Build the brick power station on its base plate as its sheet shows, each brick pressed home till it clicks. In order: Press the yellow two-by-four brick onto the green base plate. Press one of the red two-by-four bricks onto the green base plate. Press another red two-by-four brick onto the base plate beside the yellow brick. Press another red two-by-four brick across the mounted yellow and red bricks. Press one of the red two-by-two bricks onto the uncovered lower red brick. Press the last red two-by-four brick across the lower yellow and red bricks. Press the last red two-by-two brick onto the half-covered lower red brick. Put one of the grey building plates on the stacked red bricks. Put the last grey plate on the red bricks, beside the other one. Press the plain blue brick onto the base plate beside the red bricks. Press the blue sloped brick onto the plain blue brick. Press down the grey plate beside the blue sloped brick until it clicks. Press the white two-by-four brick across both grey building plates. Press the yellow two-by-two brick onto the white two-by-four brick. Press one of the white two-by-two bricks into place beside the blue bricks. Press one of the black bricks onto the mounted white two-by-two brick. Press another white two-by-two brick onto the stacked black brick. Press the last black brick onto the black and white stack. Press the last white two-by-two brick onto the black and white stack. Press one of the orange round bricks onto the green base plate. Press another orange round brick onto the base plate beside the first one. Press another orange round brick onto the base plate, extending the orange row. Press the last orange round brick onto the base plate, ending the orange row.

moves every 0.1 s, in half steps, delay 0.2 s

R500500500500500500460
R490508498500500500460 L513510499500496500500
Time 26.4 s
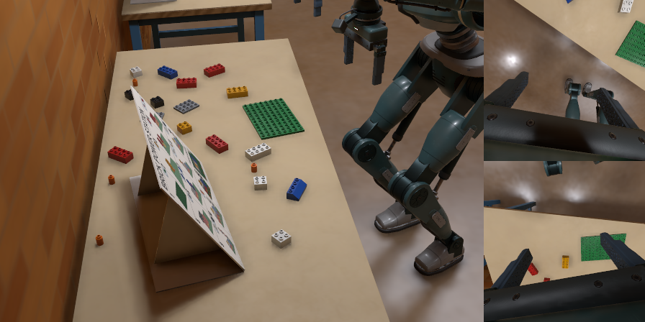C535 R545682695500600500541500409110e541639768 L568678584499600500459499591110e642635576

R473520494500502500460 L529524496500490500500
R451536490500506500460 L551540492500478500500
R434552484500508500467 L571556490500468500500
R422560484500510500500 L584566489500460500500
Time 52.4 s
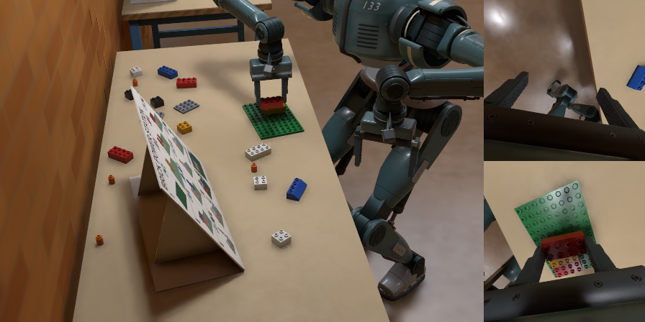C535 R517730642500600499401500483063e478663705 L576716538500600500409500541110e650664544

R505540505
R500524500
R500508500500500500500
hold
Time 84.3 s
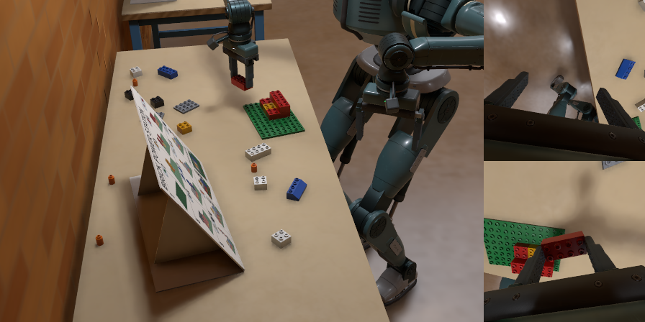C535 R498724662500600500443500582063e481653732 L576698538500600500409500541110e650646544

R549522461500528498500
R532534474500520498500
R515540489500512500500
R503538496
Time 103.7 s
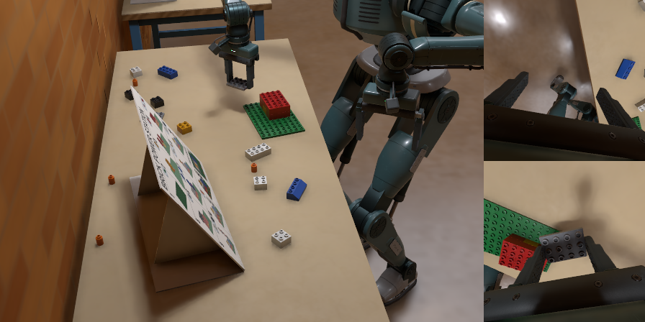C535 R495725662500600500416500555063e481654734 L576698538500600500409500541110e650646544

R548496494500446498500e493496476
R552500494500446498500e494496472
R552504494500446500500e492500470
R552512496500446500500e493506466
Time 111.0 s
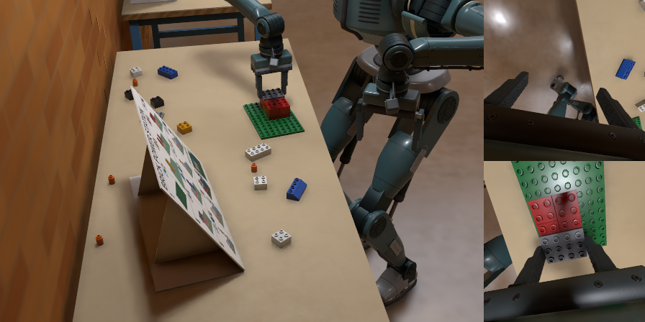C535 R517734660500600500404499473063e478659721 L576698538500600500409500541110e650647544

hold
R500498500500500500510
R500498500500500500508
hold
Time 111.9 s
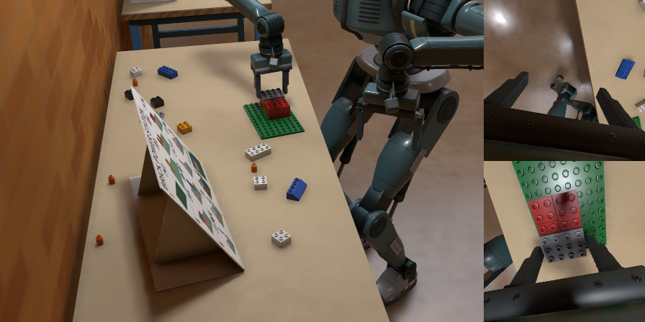C535 R517733660500600500404500473071e478659721 L576698538500600500409500541110e650646544

R500478500
hold
R502496500
hold
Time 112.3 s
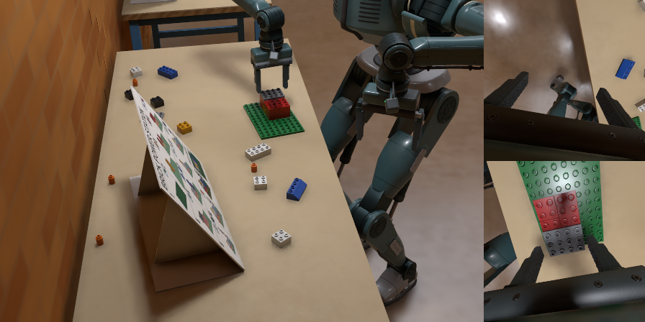C535 R517729660500600500404500473071e478657722 L576698538500600500409500541110e650646544

R500500498500498500467
Re499492496
R500500500500500500500
hold
hold
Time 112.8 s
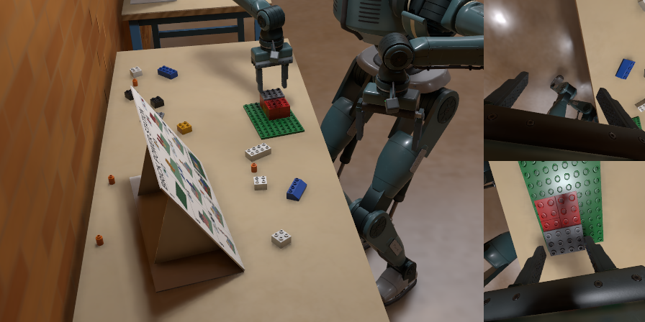C535 R517729660500600500404500472058e478656721 L576698538500600500409500541110e650646544

hold
R500502500
R500508500
R498514500
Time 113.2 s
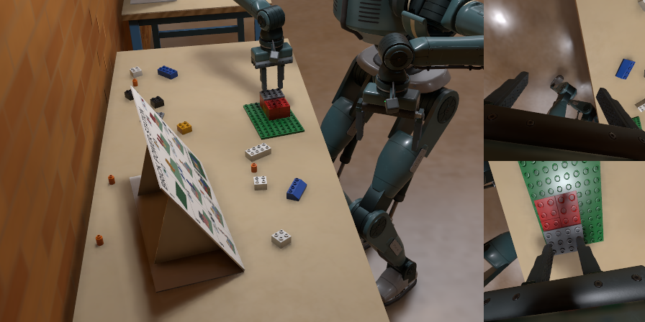C535 R517728660500600500404500472038e478655721 L576698538500600500409500541110e650646544

R500520500
R500522500
R500522500
R500526500
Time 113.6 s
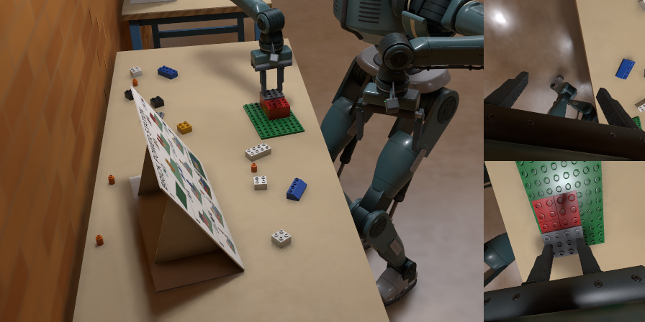C535 R517731660500600500404500472038e478657721 L576698538500600500409500541110e650646544

R500526500
R500516500
R500500500
R500492500
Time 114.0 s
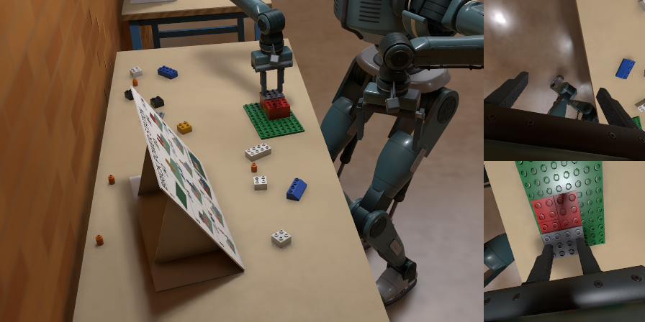C535 R517731660499600500404499472038e478657721 L576698538500600500409500541110e650646544

hold
hold
hold
hold
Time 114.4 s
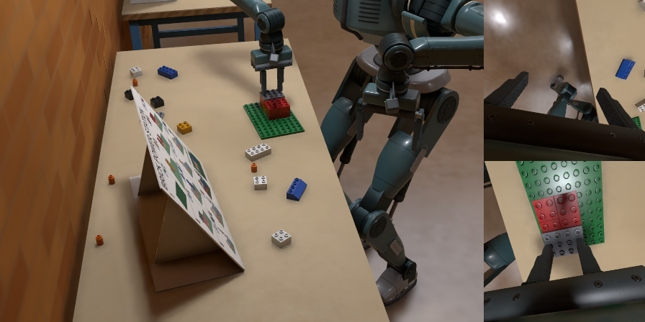C535 R517730660500600500404500472038e478657721 L576698538500600500409500541110e650646544

hold
R500496500
R498480500
R490466498500502500540
R466466497500504500540
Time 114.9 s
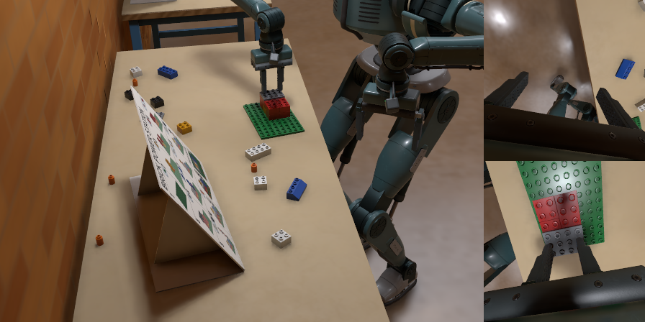C535 R517730660500600500404500472038e478657721 L576698538500600500409500541110e650646544

R438474495500508500540
R410486492500510500533
R396496491500512500500e507486524
R388502489500514500500e505490517
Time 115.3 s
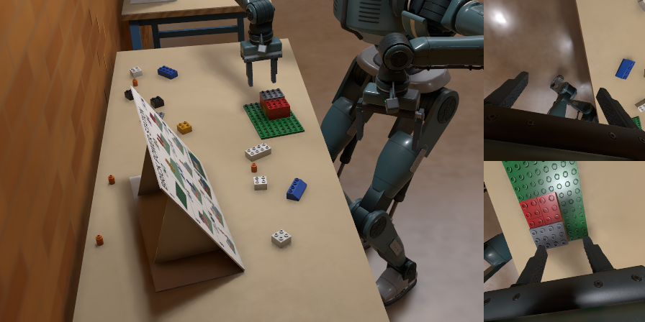C535 R507723659500600500403500476063e479653726 L576698538500600500409500541110e650646544

R388506489500514500500
R390510489500514500500
R387510491500516502500
R390510489500516502500
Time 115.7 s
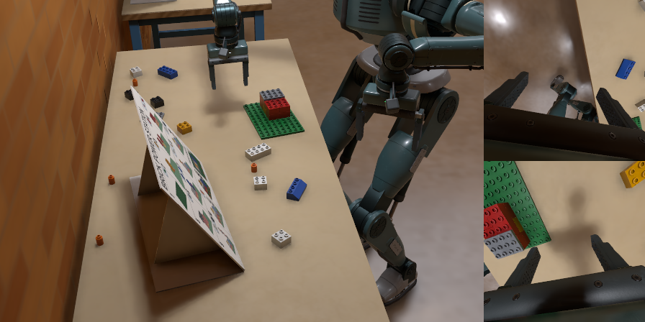C535 R483724657501600500401501486082e480652730 L576698538500600500409500541110e650646544

R388508489500516502500
R388510489500516502500
R390512489500514502500
R392514488500514502500e490508441
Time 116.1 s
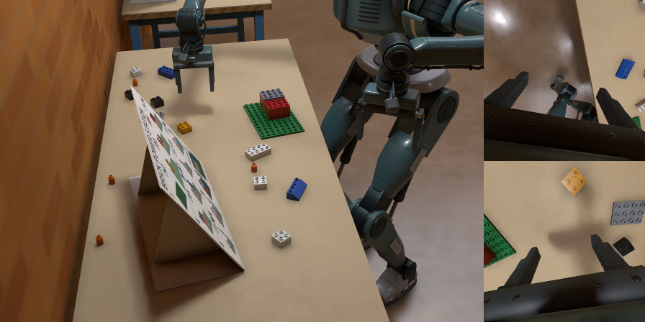C535 R462725655501600500400501497082e479653726 L576698538500600500409500541110e650646544

R394520488500514502500
R410526492500510502500
R430532494500508502500
R458534493
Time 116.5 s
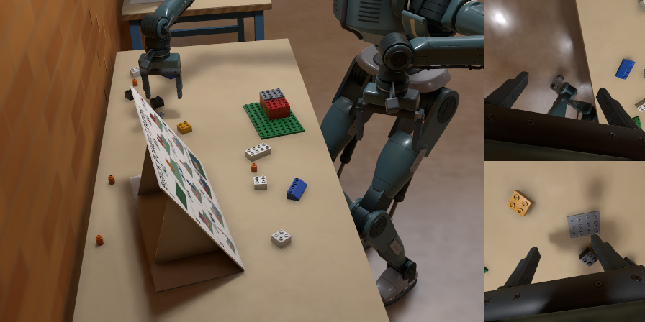C535 R436729653501600500400501509082e477656715 L576698538500600500409500541110e650646544

R482536496502502502500
R495522497
hold
R500500500
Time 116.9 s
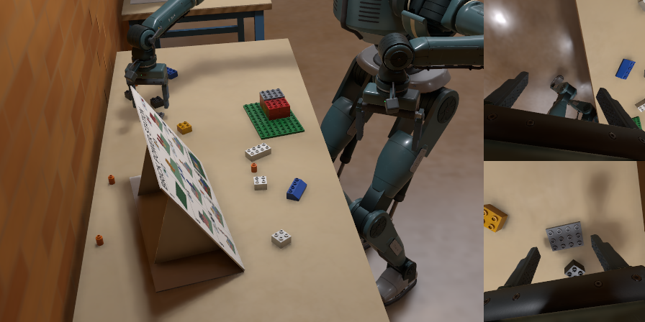C535 R428736653501600500401501512082e477661705 L576698538500600500409500541110e650646544

hold
R500504500
R500520502
R499536504
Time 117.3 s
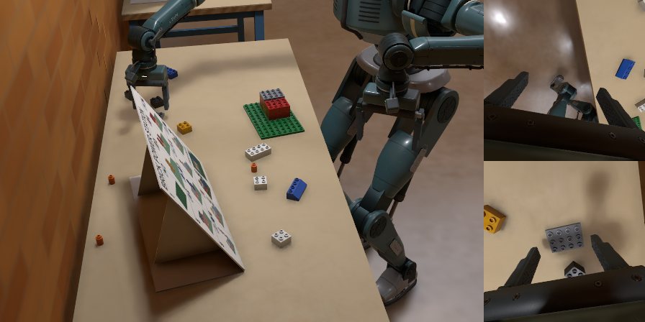C535 R428737652500600500401500512082e478662705 L576698538500600500409500541110e650646544

R499542504
R500536500
R502522500
R500506500
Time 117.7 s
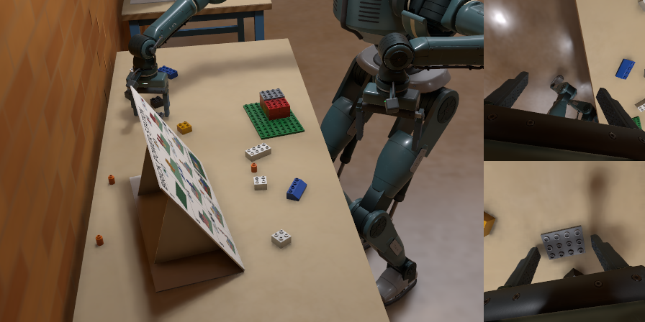C535 R428744653500600500401500512082e478665703 L576698538500600500409500541110e650646544

hold
R498502500500500500472
hold
hold
hold
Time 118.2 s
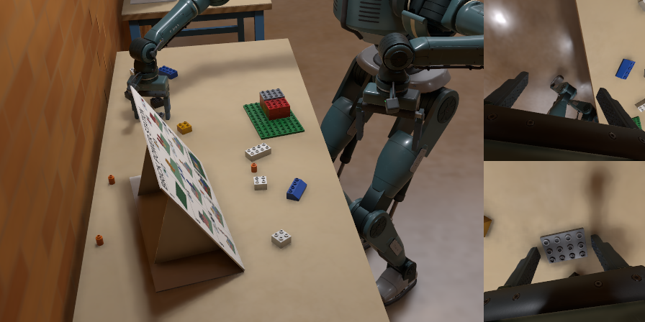C535 R428745653500600500401500512081e478666703 L576698538500600500409500541110e650646544

hold
hold
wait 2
R500480500
R502458500
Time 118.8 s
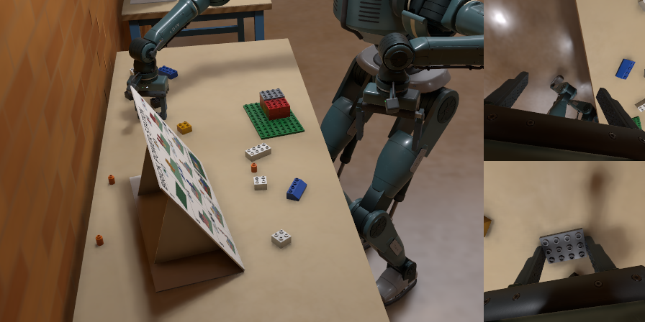C535 R428745653500600500401500512063e478666702 L576698538500600500409500541110e650646544

R506446501
R516450499500498500500
R540458496500496500500
R566466495500494498500
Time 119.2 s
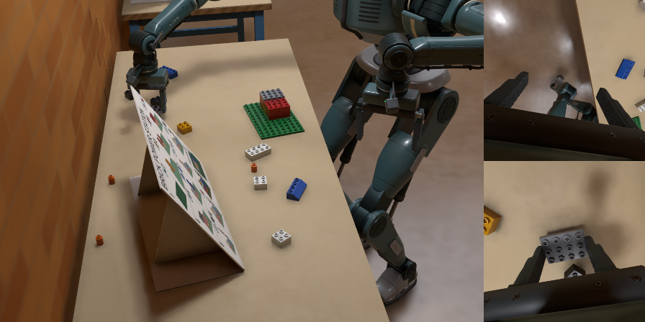C535 R428738653500600500401500512063e478662706 L576698538500600500409500541110e650646544

R587474495500490498500
R597480496500488498500
R601486494500488498500
R603488495500488498500e502482529
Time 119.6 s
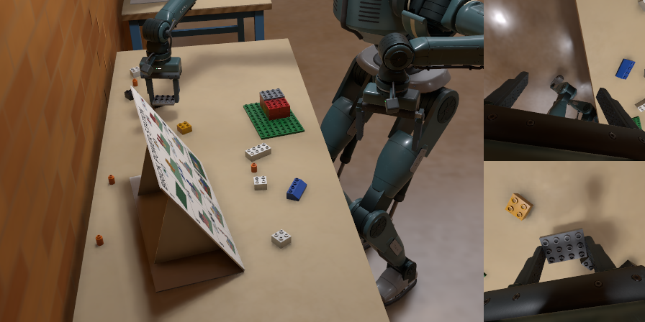C535 R441730652500600500400500507063e477657715 L576698538500600500409500541110e650646544

R604490493500488498500
R606490493500486498500
R604490493500486498500
R604490493500486498500
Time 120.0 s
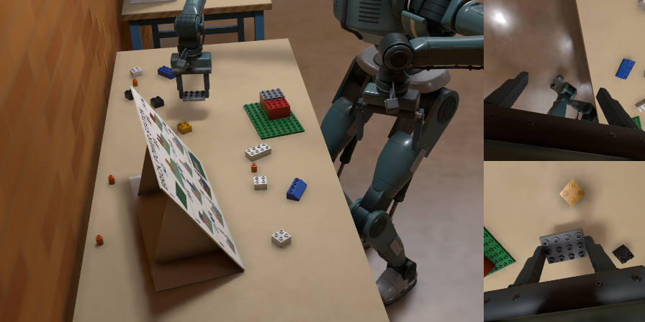C535 R464727651500600500400500498063e478653722 L576698538500600500409500541110e650646544

R606492493500486500500
R604492493500488500500
R604492493500488498500e496490469
R604494493500488498500e496494460
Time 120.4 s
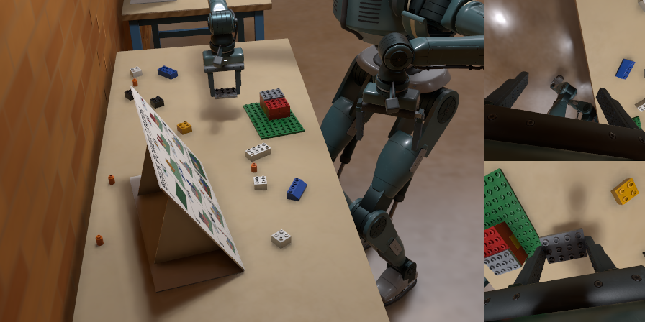C535 R486725649499600500401499487063e478653722 L576698538500600500409500541110e650646544

R599498494500488498500e497504454
R591504494500490498500e498510451
R572512497500492500500e497510454
R554524497500494500500e500512461
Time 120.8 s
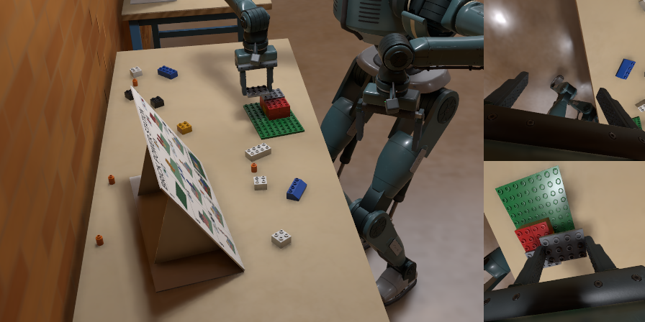C535 R509724648500600500402500478063e477652713 L576698538500600500409500541110e650647544

R529532498
R510532500
R502522500
hold
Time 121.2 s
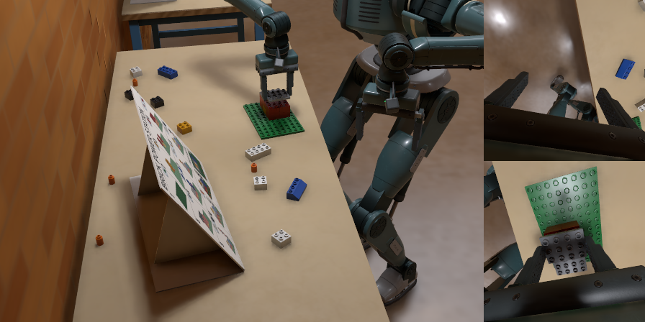C535 R520729647500600500403500474063e477655705 L576698538500600500409500541110e650646544

hold
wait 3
R498500500
hold
hold
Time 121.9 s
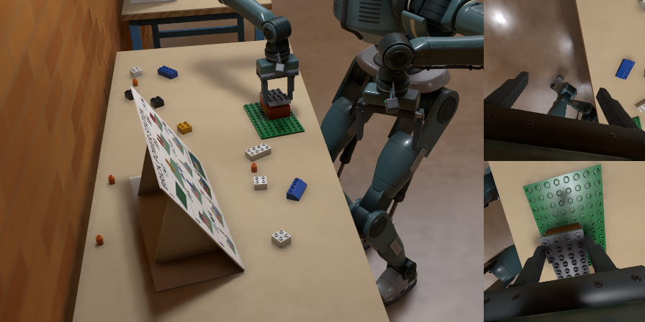C535 R521731647500600500403500474063e477657705 L576698538500600500409500541110e650646544

hold
R496502509500498500500
R494506517
R497508514
R499508506
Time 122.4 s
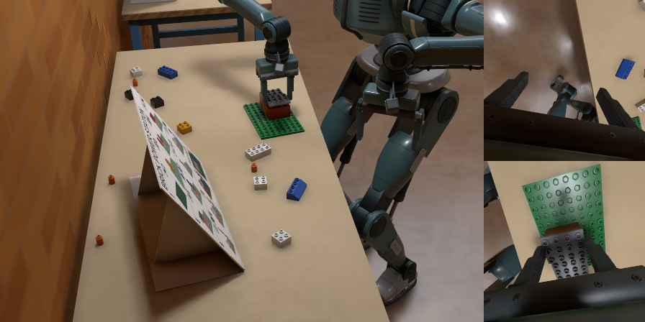C535 R520731647500600500403500474063e477657706 L576698538500600500409500541110e650646544

R500508502
R500512502
R500520502
R500530502
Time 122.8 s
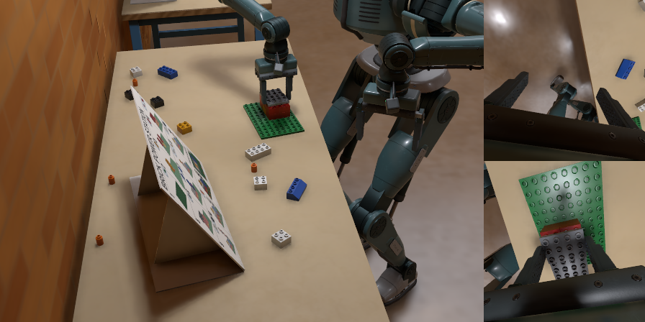C535 R520732649499600500404499473063e477657707 L576698538500600500409500541110e650646544

R500536502
R500544502
hold
R501532504500500498490
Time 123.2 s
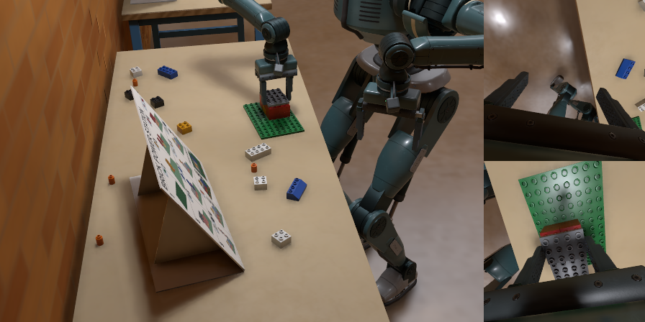C535 R520733649499600499404499473064e477658707 L576698538500600500409500541110e650646544

R501520504502502500490
R501508504502502500490
R502504502
hold
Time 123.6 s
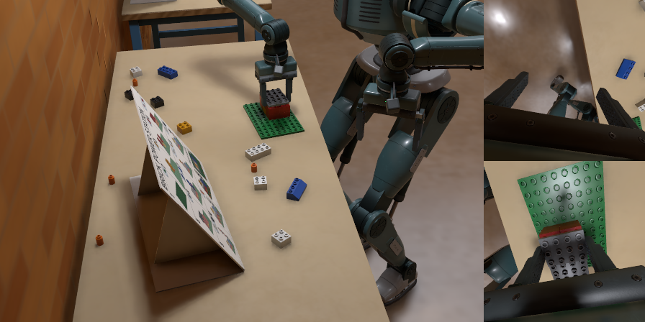C535 R520734649500600500404500473063e477658707 L576698538500600500409500541110e650646544

hold
hold
hold
hold
R500504502500500500510
